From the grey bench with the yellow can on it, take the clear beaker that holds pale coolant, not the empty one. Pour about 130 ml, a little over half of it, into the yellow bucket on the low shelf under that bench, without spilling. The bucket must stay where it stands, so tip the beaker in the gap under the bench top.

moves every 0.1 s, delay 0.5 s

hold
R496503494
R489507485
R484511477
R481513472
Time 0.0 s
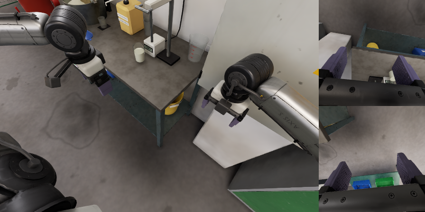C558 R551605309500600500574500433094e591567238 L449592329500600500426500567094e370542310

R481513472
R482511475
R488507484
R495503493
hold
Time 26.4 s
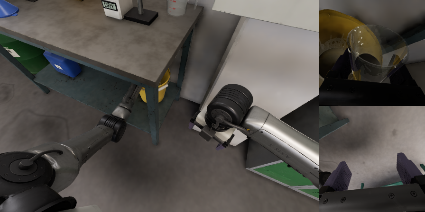C558 R539613292500600500574500433094e596572233 L490662426528546584591459492072e450642310

L464502470501498500500e473521469
L461502468501497500500e472519467
L460501469501497501500e471516467
L460501470501497502500e471513467
L460500470502497502500e472511467
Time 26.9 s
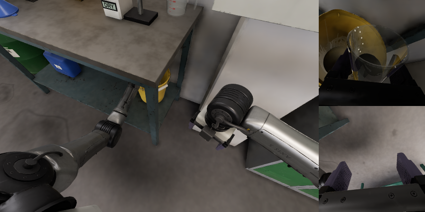C558 R539613292500600500574500433094e596572233 L481662418526546585591460494072e441649303

L459499470503496503500e472509466
L459499471503496503500e474507467
L459498472503496504500e476504467
L459496473503496504500e478502468
L459495475503495505500
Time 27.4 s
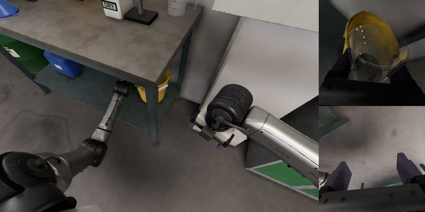C558 R539613292500600500574500433094e596572233 L460663401520545587592462498072e425657284

L460495476504494506500
L460493477505494506500e485499470
L461491478505494507500e487499472
L462488480504494507500e489498475
L463485483504494508500e491497478
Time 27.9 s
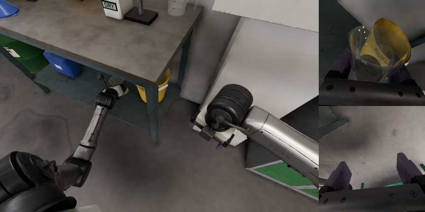C558 R539613292500600500574500433094e596572233 L437661385510541591595469504072e412659266

L464483485505494509500e493497481
L465480487505493509500
L467477488504492509500
L468473490504493508500
L469469492504493507500
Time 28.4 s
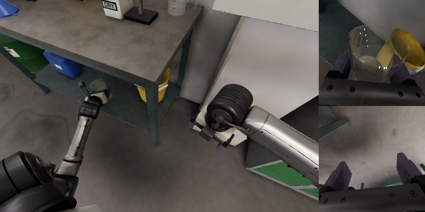C558 R539613292500600500574500433094e596572233 L416656373495534594597481512072e405658252

L470465493503493506500e489495501
L472461493502493505500e487494505
L474459494501494503500e482491509
L476457495500495501500e478489513
L478454496500495501500e477487517
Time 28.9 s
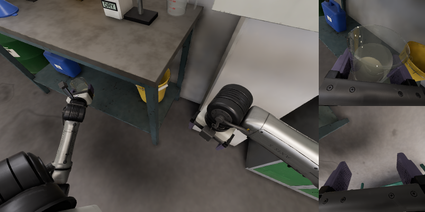C558 R539613292500600500574500433094e596572233 L398642367478524595597496524072e399656246

L479453497501495501500e477486520
L482452499501496500500e476484523
L485451500500497500500e476481527
L487450501500497500500e477479530
L489450503e479477532
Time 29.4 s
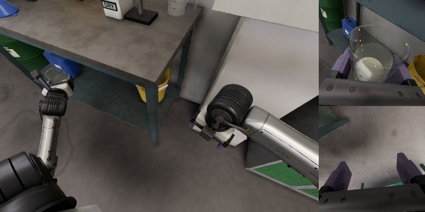C558 R539613292500600500574500433094e596572233 L384619363466521592594500535072e389651251

L493449506500498500500e480474536
L497449509500499500500e482471539
L503455513500501500500e486472538
L510462517501502500500
L518470523501504500500
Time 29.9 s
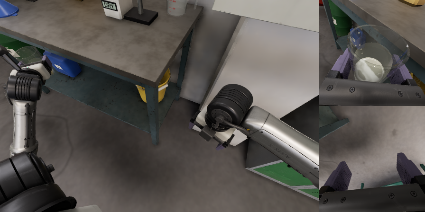C558 R539613292500600500574500433094e596572233 L376593363461521590592500540072e376640266

L525478528500505500500
L531487531500506500500
L534493533500507500500
L535498533500508500500
L536501533500508500500
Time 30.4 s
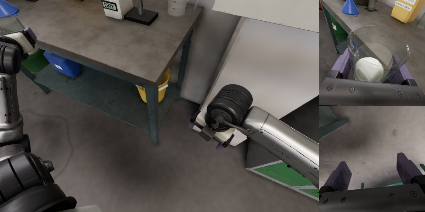C558 R539613292500600500574500433094e596572233 L379570372464521591593500537072e369624287

L537503533500508500500
L537503533501508500500
L537503533501509500500
L536504533500509500500
L536506532500508500500
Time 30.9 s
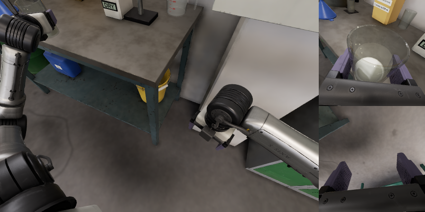C558 R539613292500600500574500433094e596572233 L397566390475521595597500525072e369612301

L536507532500508500500
L534510530500508500500
L531512526500507500500
L524515520500505500500
L516515514500504500500
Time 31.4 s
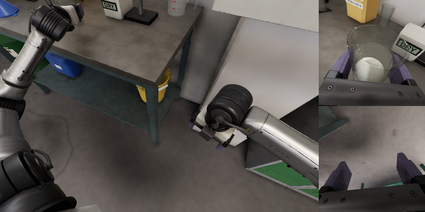C558 R539613292500600500574500433094e596572233 L415568406488521597599500512072e370601310

L509514508
L504511503
L501507501
hold
hold
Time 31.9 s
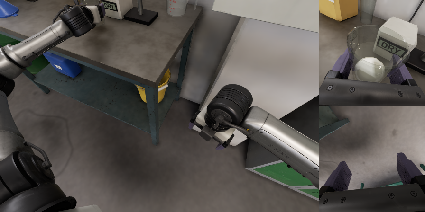C558 R539613292500600500574500433094e596572233 L432575421500520598600500500072e373575319

L500500500500500500522
hold
hold
hold
hold
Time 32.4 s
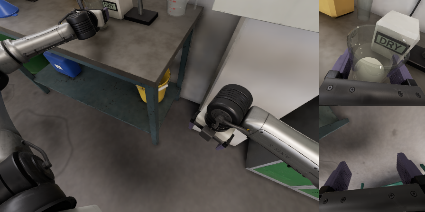C558 R539613292500600500574500433094e596572233 L433578421501521598600500499072e373572320

hold
L500500499
L500500492
L501498483
L501496472
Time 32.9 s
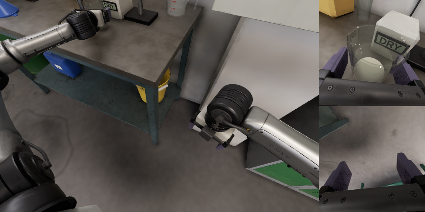C558 R539613292500600500574500433094e596572233 L433578421501521598600500499094e373572320

L499492463
L498486459
L499479458
L499474460
L500472464
